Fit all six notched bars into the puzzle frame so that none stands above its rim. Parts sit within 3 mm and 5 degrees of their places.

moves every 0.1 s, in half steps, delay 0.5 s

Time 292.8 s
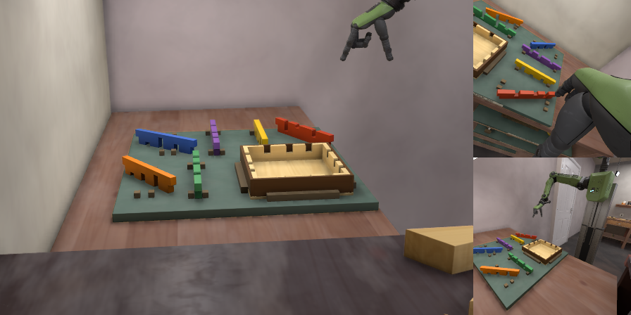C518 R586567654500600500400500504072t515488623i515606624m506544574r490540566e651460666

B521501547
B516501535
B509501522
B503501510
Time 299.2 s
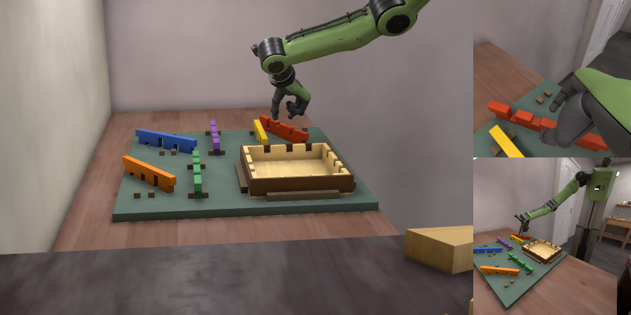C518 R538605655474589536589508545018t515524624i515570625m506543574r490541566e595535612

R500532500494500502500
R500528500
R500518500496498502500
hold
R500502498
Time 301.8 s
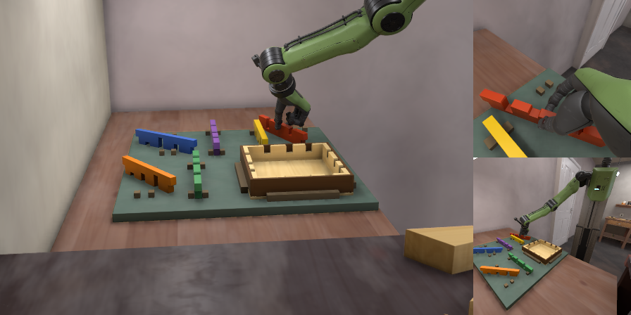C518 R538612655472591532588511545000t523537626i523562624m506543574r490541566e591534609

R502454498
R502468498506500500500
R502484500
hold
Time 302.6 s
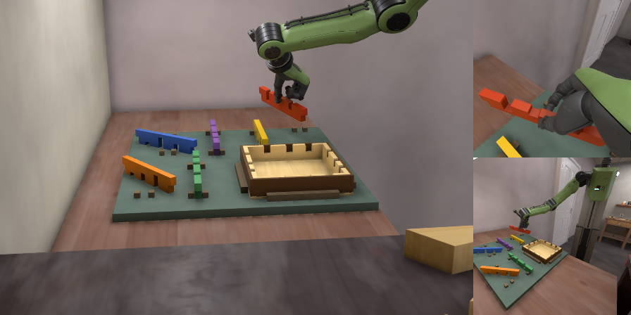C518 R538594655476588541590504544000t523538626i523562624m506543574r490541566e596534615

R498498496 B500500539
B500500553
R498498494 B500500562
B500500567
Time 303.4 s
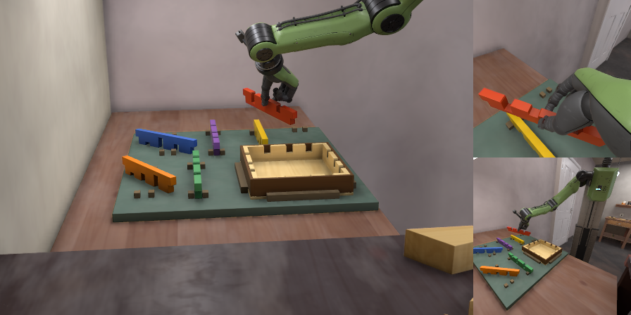C518 R526593640472588538585504553000t523538626i523562624m506543574r490541566e589534607

R500500502 B500500531
B500500515
R500500504
hold
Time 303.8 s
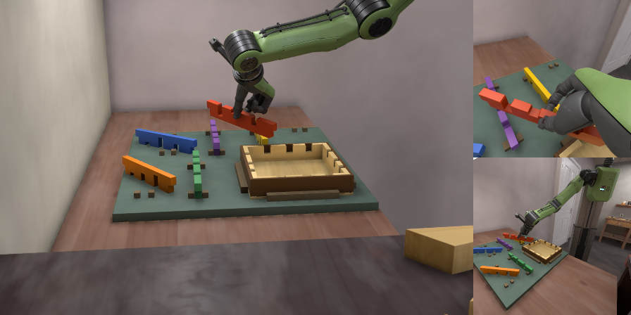C518 R508593608465588531572504569000t523538626i523562624m506543574r490541566e577534588

hold
hold
hold
R500498500
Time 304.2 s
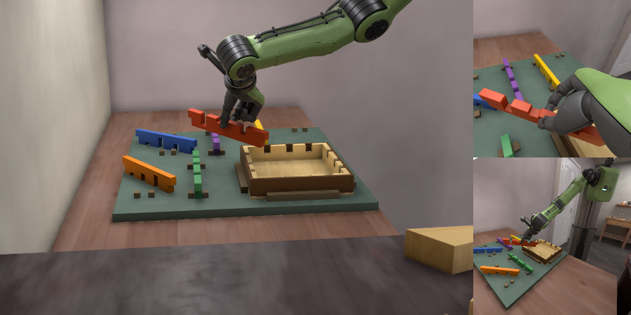C518 R502593591462588528564504576000t523538626i523562624m506543574r490541566e572534579

R500490500e500490500
R500480500e500482500
R502480500e500482500
hold
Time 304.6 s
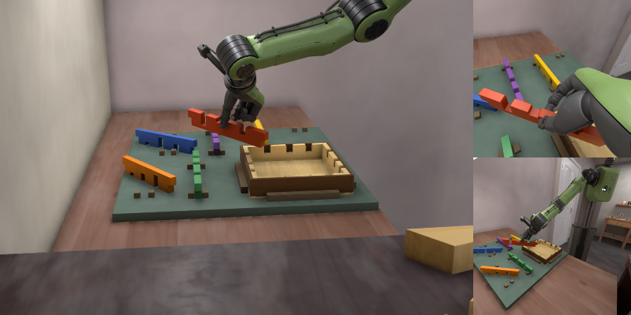C518 R502593592462588528565504576000t523538626i523562624m506543574r490541566e572534579

hold
hold
hold
hold
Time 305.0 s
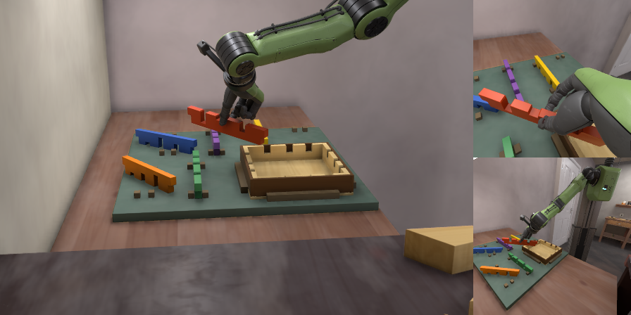C518 R502591592462588528565504576000t523538626i523562624m506543574r490541566e572532579

R500496500500494500500
R500496498502484500500
R502494498502474500500
R502490496502464498500
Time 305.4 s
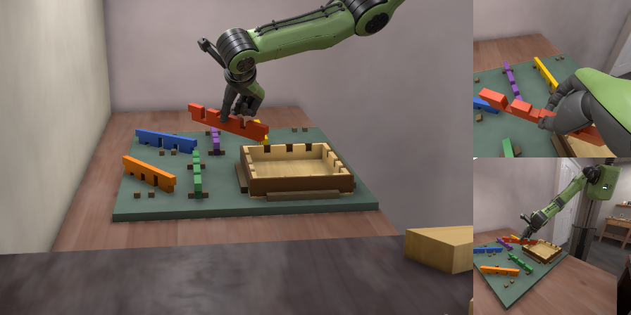C518 R503590592462588528565504576000t523538626i523562624m506543574r490541566e572531579

R505488492504454498500
R507488491504446498500
R511492489506444500500
R513496489504444500500
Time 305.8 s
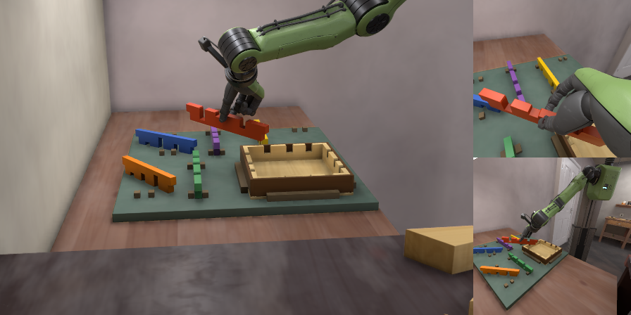C518 R502590592460588526560504580000t523538626i523562624m506543574r490541566e574531581

R515502489504444500500
R515504489504444500500
R521508488502444500500
R525508486502446498500
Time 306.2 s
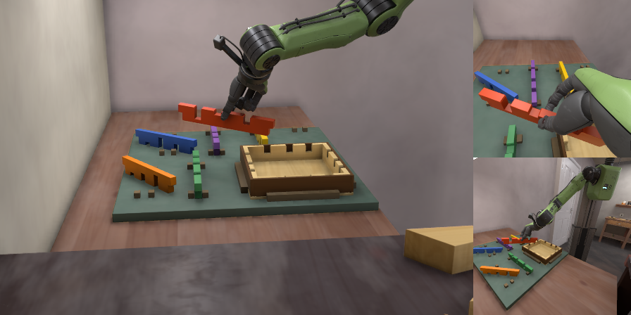C518 R503587590454588512525500597000t523538626i523562624m506543574r490541566e583532596

R527506486504446496500
R525504486504444496500
R524502482502444494500
R524500480500444494500
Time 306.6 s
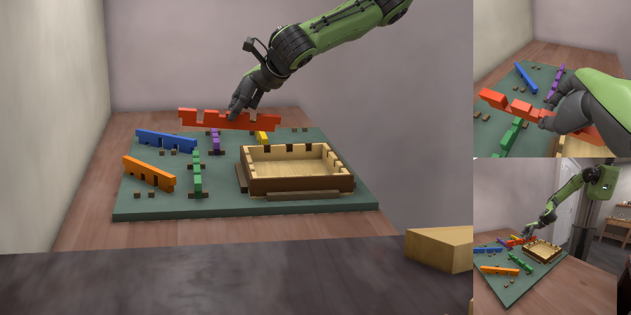C518 R506587587452588495483496598000t523538626i523562624m506543574r490541566e591526610

R524502476501444492500
R524504474501444490500
R530510476499446488500
R536516483499446486500
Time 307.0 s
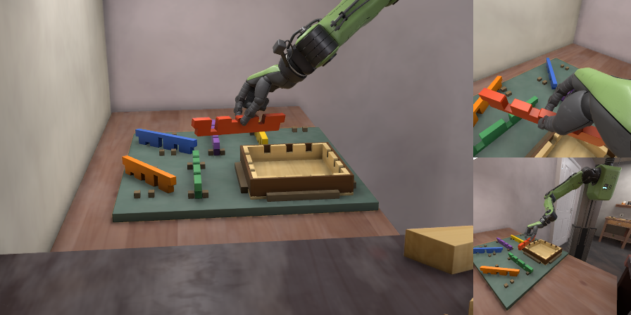C518 R512589583460589478444495582000t523538626i523562624m506543574r490541566e592514622

R545524494499446484500
R554530502499446484500
R557530511499452486500
R555526516499460490500
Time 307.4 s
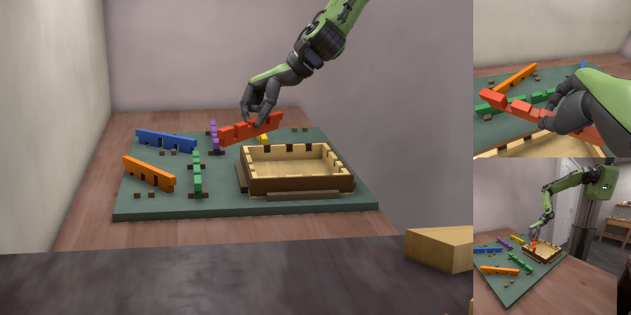C518 R518589577478591466414499551000t523538626i523562624m506543574r490541566e588501627

R543520516499472492500
R531512513498482496500
R516506505
hold
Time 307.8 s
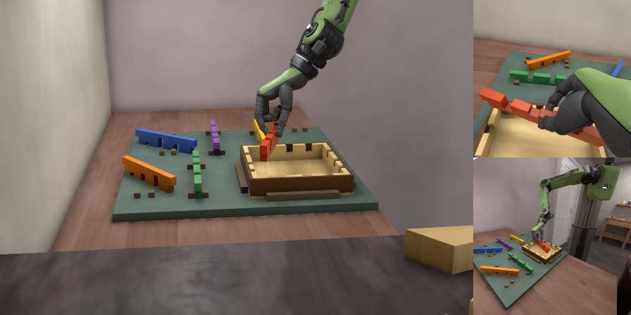C518 R528594576501592461402509518000t523538626i523562624m506543574r490541566e587496628

R500498500500500500500
R500498500
hold
hold
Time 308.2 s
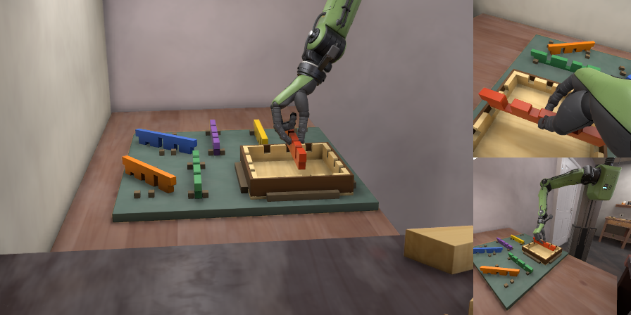C518 R539599580516591463401514494000t523538626i523562624m506543574r490541566e589495630

R502502500
hold
R500500500500498500500
hold
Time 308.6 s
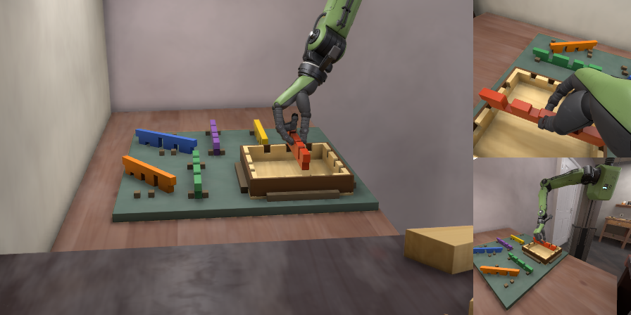C518 R539599580516591463401515494000t523538626i523562624m506543574r490541566e589494630

hold
R500502498
R500510498e502512500
R500524500e502526500
R500536500e502538500
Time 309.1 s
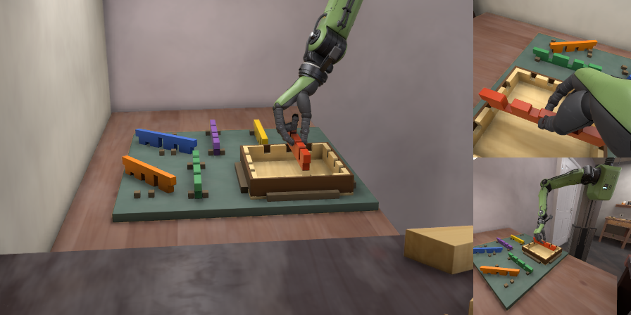C518 R539599580516591463401514493000t523538626i523562624m506543574r490541566e589495630

R500538500e500540500
R498528498e500530500
R498512498
hold
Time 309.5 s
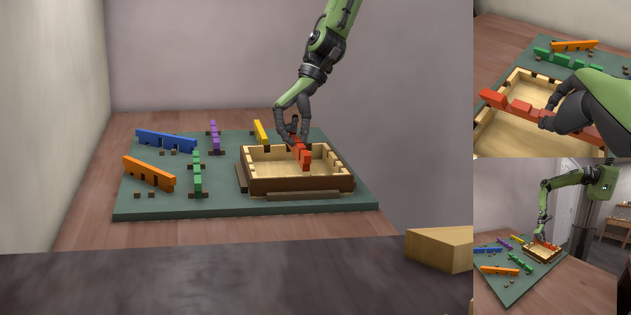C518 R539601580516591463401514493000t523538626i523562624m506543574r490541566e589497630

R502498500
hold
hold
R500502500
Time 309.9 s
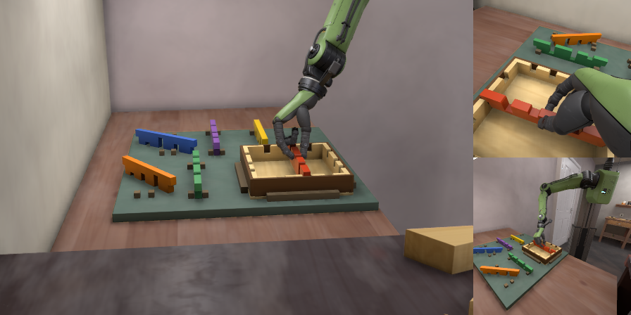C518 R539608580516591463401514493000t523538626i523562624m506543574r490541566e589503630

R500510500e502512500
R500518500e500520500
R500518500e500520500
hold
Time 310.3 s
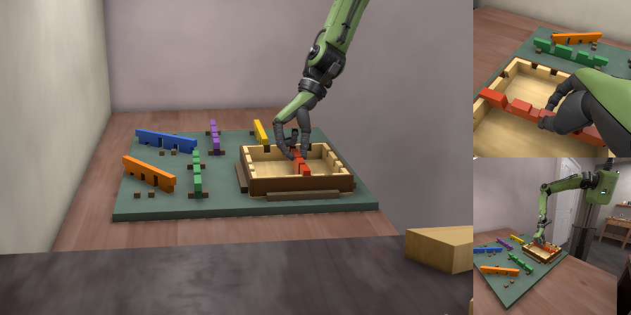C518 R539608579516591463401514493000t523538626i523562624m506543574r490541566e589503630

hold
hold
Rt499503499
Rt499501499i499495498
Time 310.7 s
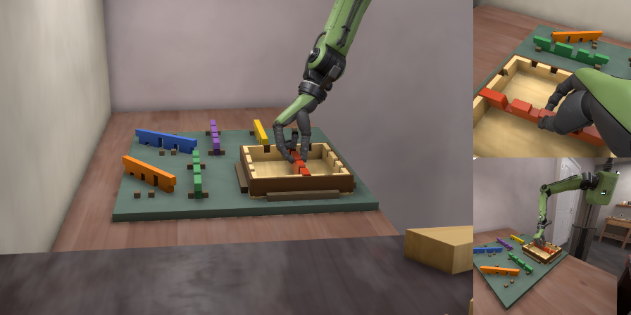C518 R539611580516591463401514493000t523538626i523562624m506543574r490541566e589506630

R500500500t500501500i500501500
Rt501500500i501503501
Rt501499500i501504501
R498494502500498498500t500497499i501504500
R496488502500496494500t498491499i499509501
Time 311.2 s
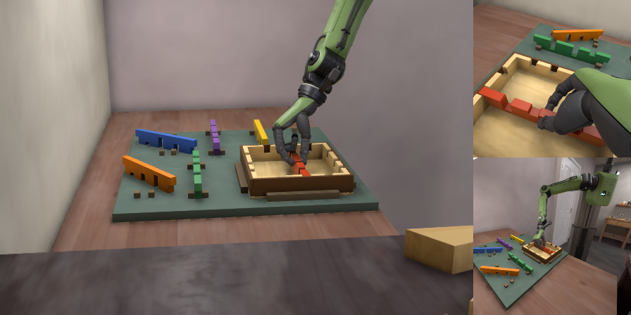C518 R539611580516591463401514493001t523536626i523561623m506543574r490541566e589506630

R496480500499494488500t495488499i496509501
R494476500495492482500t494491499i494506501
R488474501493490481500t495496500i496501501
R478472504491490483500t497499500i497498501
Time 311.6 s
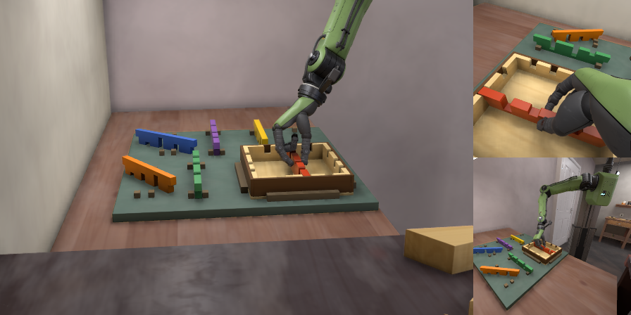C518 R539611580517591463401515493005t523534626i524565624m506543574r490541566e588506629

R457470511493490493500t498500500i497496500
R436468519498488506500
R419468530509488517500
R409470539518490526500
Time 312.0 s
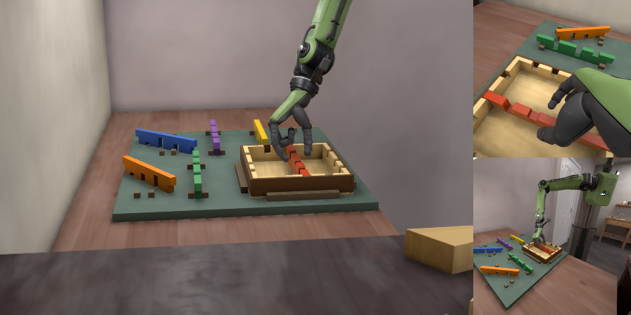C518 R538606580529588462404526486021t517523625i518574625m506543574r490541566e578496625

R410476549525492532500
R419484562531494535500
R432492575537496535500
R443498584541500537500
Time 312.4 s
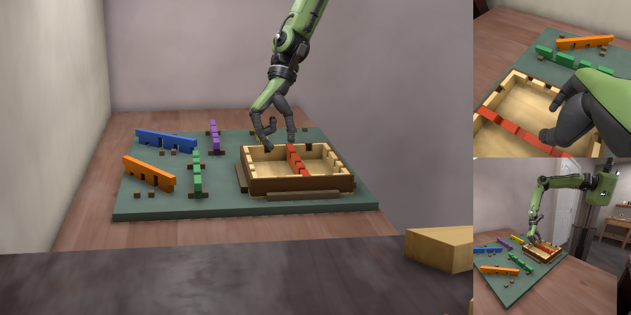C518 R524599584530588464405524478019t515523625i515570625m506543574r490541566e572492621

R453500588543502536500
R459498589543504534500
R465498583544506530500
R469498580544508526500
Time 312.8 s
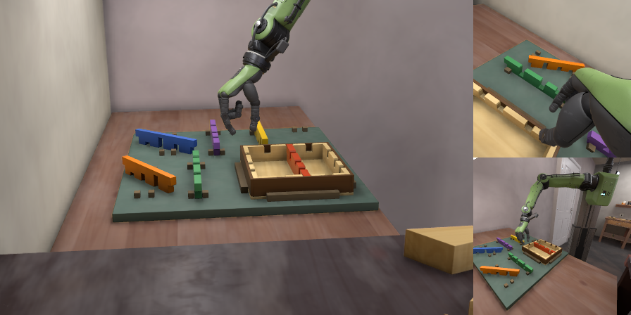C518 R506596599508599487403505476019t515523625i515570625m506543574r490541566e570491620

R476500574545510520500
R482504571543512514500
R491514565540516505500
R495522560534518499500
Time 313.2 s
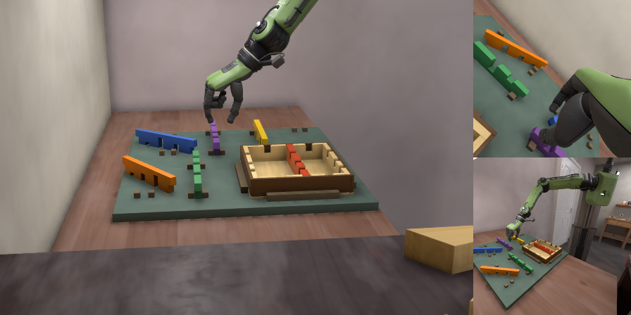C518 R496595617486598515403490478019t515523625i515570625m506543574r490541566e575496623

R500528546529518494500
R506530531521514492500
R507524517513510491500
R505516508509506493500
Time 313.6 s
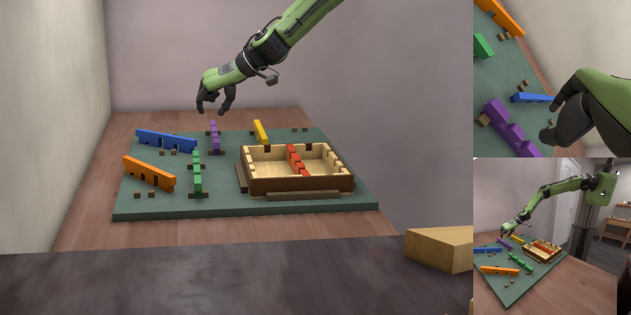C518 R491596637479584551403485483019t515523625i515570625m506543574r490541566e582512623

hold
R502500502
hold
hold
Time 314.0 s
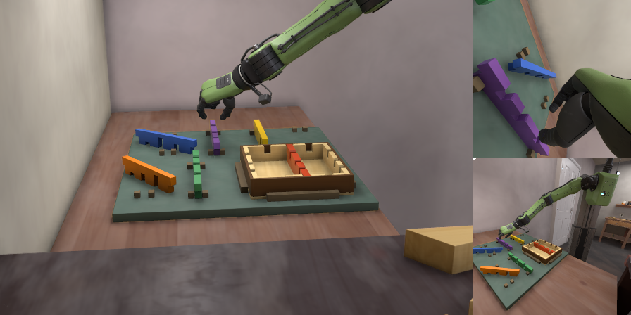C518 R493602645490575565401493492019t515523625i515570625m506543574r490541566e583525616

hold
R500500498
hold
R500500498
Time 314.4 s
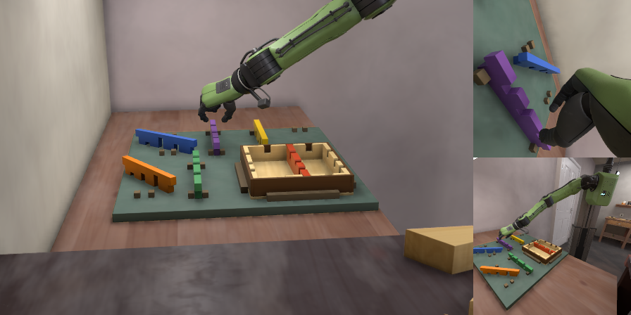C518 R493603645491574566400495493019t515523625i515570625m506543574r490541566e583526615

hold
R500500498
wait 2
R500506500
R502514500498500500500
R502524500496502498500
R500530500496502498500
R500526500496500498500
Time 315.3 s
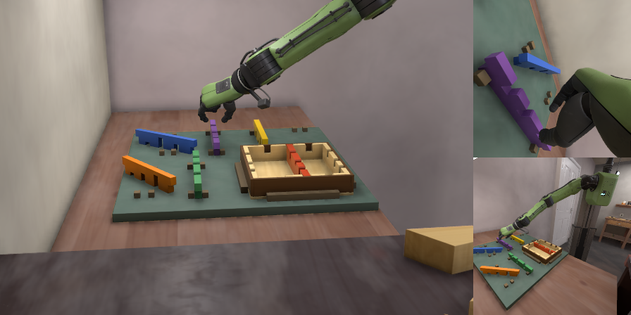C518 R493603645491574566400495493019t515523625i515570625m506543574r490541566e583526615

R500518500
R502508500
R502502500500500500500
hold
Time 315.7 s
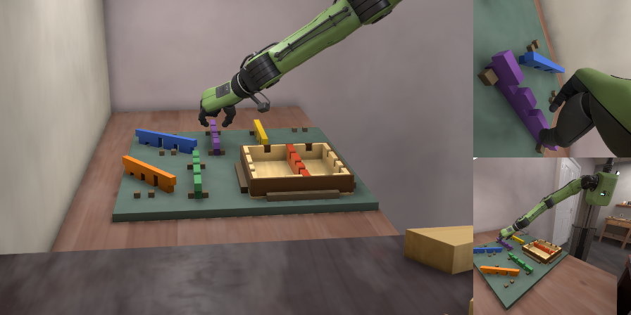C518 R494608645493576565400496494019t515523625i515570625m506543574r490541566e582529612

R500500498
Rt506507500i502495500
Rt505508501i503492499
Rt504508500i503492498
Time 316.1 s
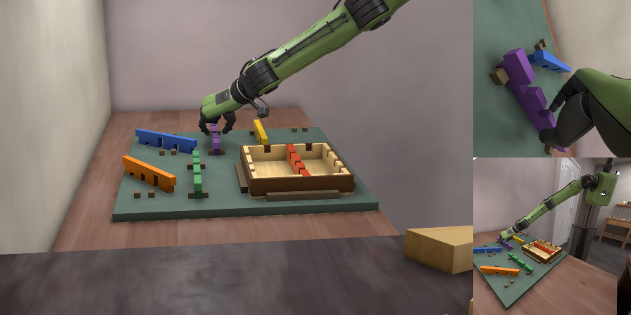C518 R494611645494577564400497494019t515523625i515570625m506543574r490541566e581532608

Rt501509499i502492498
Rt502510499i502492498
Rt501508499i501492497
Rt501511498i501492497
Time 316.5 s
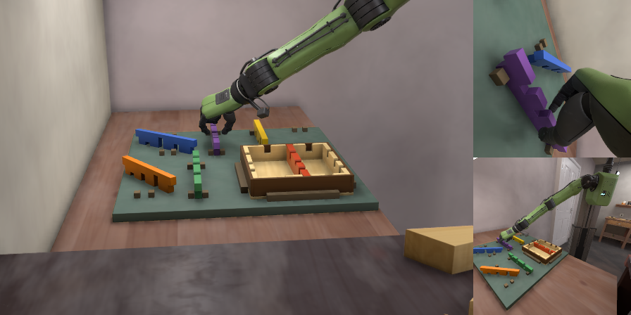C518 R494611645494577564400497494014t519527625i517567625m506543574r490541566e581532608

Rt501514496i501492497
Rt502515496
Ri501492497
Rt502515495i501492497
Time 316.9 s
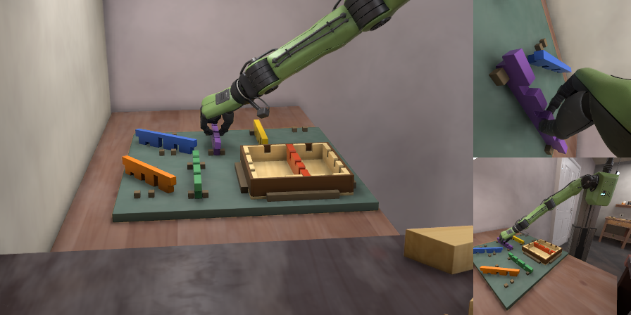C518 R494611645494577564400497494002t521535625i520560624m506543574r490541566e581532608

hold
hold
R498492500502500500500
R498482500504500500500
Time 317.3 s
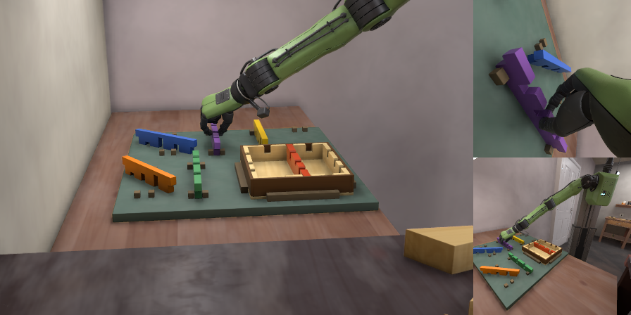C518 R494611645494577564400497494000t522538625i522562624m506543574r490541566e581532608

R498466500508500503500
R500452500508500503500
R502450498510500505500
R502452498508498505500
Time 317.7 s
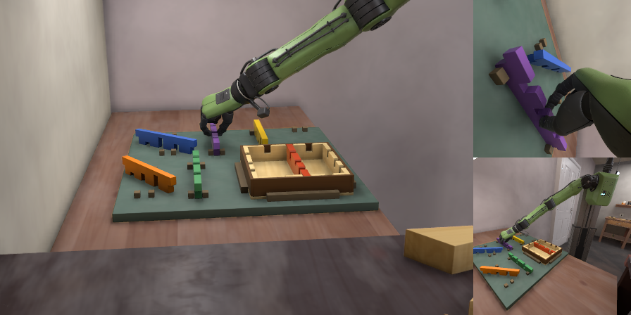C518 R494611645494577564400497494000t522539625i523564624m506543574r490541566e581532608

R500464496506498504500
R500478496
R500490498502500500500
hold
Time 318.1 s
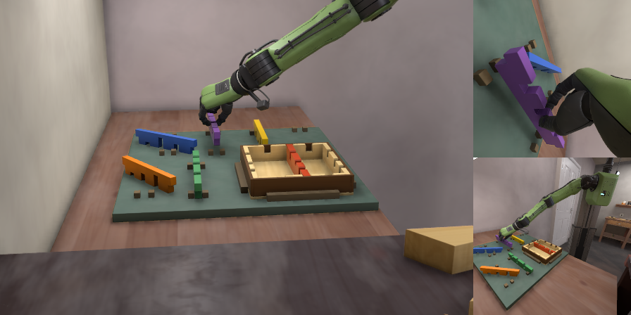C518 R494601645492573568400495494000t523540625i524564625m506543574r490541566e583525616

hold
hold
hold
R502498500
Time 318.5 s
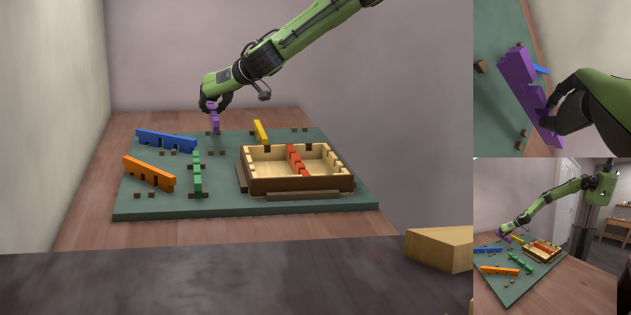C518 R493596645490570570400494492000t523540625i524564625m506543574r490541566e583520619

R502498502
hold
hold
hold
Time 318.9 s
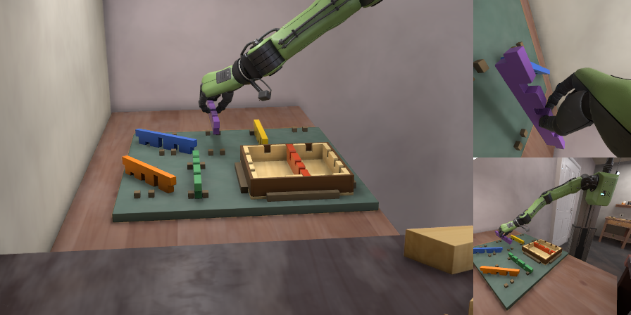C518 R493596645490570571400494492000t523540625i524564625m506543574r490541566e583520619

R499490488500502502500
R498480472502502504500
R500470450504502504500
R503462432504504504500
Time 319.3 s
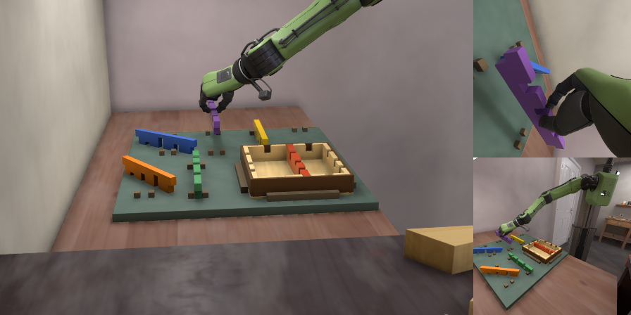C518 R494596645490570571400494492000t523540625i524564625m506543574r490541566e583520619

R515456415504506506500
R528454404506506504500
R538456401504504502500
R542456401502502502500
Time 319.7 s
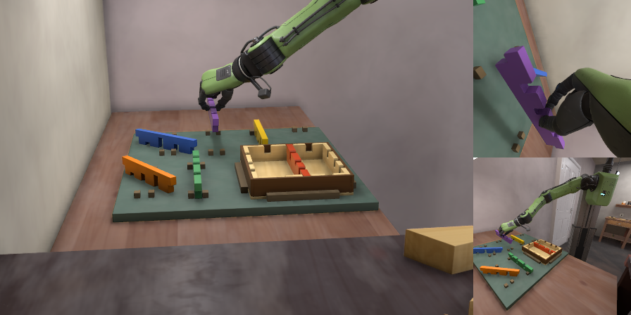C518 R493593641490570571401492494000t523540625i524564625m506543574r490541566e582518620

R548456406500502502500
R552452408498502502500
R553448412496502502500
R557446416496500502500
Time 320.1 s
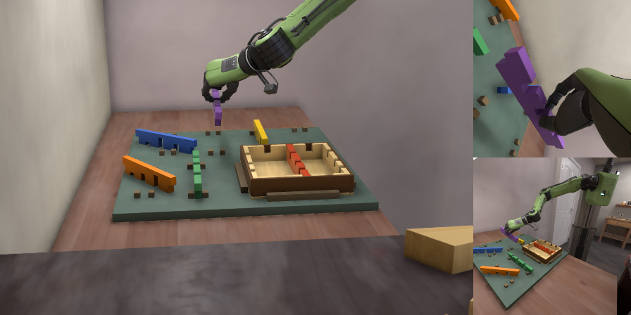C518 R499582619490566574401488497000t523540625i524564625m506543574r490541566e580513621

R559444418494498502500
R560442423492498501500
R557446434490498501500
R551450446492498501500
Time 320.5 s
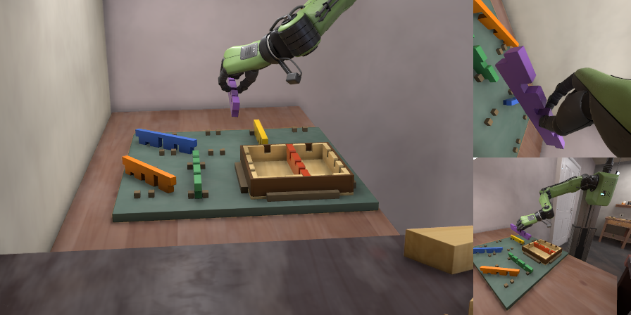C518 R509571599489567573401486498000t523540625i524564625m506543574r490541566e580514620

R537462463494498502500
R524476476496498502500
R511490489
hold
